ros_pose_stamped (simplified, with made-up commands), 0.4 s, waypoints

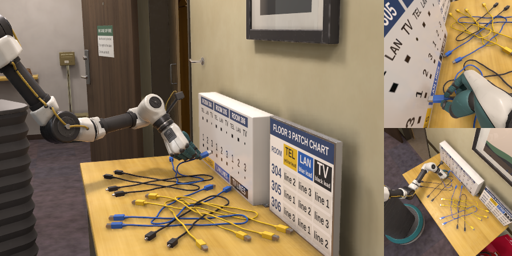R 566 -441 73, 74 -17 -66, -53 -75 -40, 0, tips 16 36 124, 16 57 125, 7 45 63, -10 43 56, -22 42 51. Base. Camera -635 -1648 496, 68 70 -19, 71 -70 -2
pose: {position: {x: 0.5660, y: -0.4408, z: 0.0725}, orientation: {x: -0.842, y: 0.346, z: -0.409, w: 0.069}}
gripper: {position: 0.0000}
thumb: {thumb_x: 0.0158, thumb_y: 0.0359, thumb_z: 0.1242}
index: {index_x: 0.0159, index_y: 0.0568, index_z: 0.1254}
middle: {middle_x: 0.0068, middle_y: 0.0449, middle_z: 0.0627}
ring: {ring_x: -0.0103, ring_y: 0.0431, ring_z: 0.0562}
little: {little_x: -0.0220, little_y: 0.0417, little_z: 0.0512}
base: {forward: 0.0000, left: 0.0000, turn_left: 0.000}

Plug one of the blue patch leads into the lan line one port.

pose: {position: {x: 0.5788, y: -0.4506, z: 0.0685}, orientation: {x: -0.841, y: 0.347, z: -0.409, w: 0.069}}
thumb: {thumb_x: 0.0165, thumb_y: 0.0493, thumb_z: 0.1195}
index: {index_x: 0.0179, index_y: 0.0438, index_z: 0.1206}
middle: {middle_x: 0.0067, middle_y: 0.0449, middle_z: 0.0626}
ring: {ring_x: -0.0108, ring_y: 0.0427, ring_z: 0.0556}
little: {little_x: -0.0216, little_y: 0.0417, little_z: 0.0512}
base: {forward: -0.0002, left: 0.0004, turn_left: 0.001}
